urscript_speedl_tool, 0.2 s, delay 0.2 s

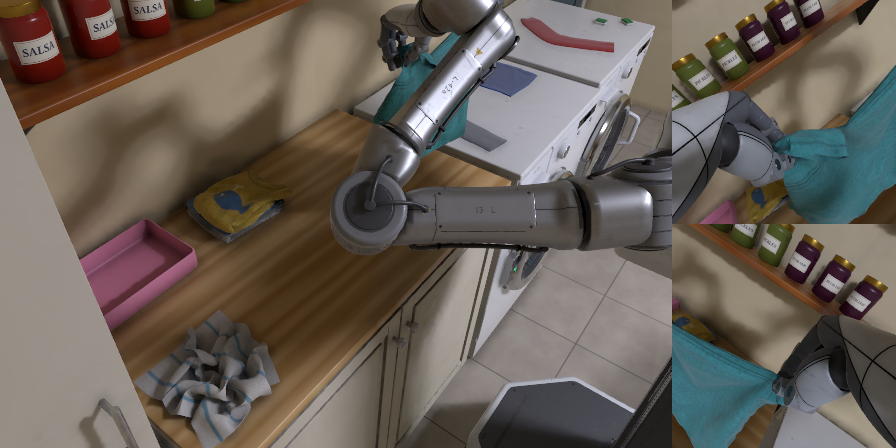R 296 465 1188, -25 97 -1, -85 -22 49, 0, tips 19 50 131, 18 62 135, 6 58 135, -11 54 132. L 124 476 977, -3 96 26, 56 23 -79, 0, tips 19 -52 131, 22 -64 136, 6 -58 134, -11 -55 131. Base. Camera 915, 0 67 75, 100 0 0

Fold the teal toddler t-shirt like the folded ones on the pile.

speedl(in_tool([0.001, -0.070, 0.018, 0.14, -0.03, 0.05]), a=5) # right
rq_move(255) # right
set_thumb([0.000, 0.002, 0.005]) # right
set_index([0.000, 0.000, 0.000]) # right
set_middle([0.000, 0.000, 0.000]) # right
set_ring([0.000, 0.000, 0.000]) # right
speedl(in_tool([0.025, 0.060, -0.010, -0.11, -0.05, -0.03]), a=5) # left
rq_move(255) # left
set_thumb([0.000, 0.000, -0.005]) # left
set_index([0.000, 0.000, 0.000]) # left
set_middle([0.000, 0.000, 0.000]) # left
set_ring([0.000, 0.000, 0.000]) # left
set_base([0.000, 0.000, 0.00])
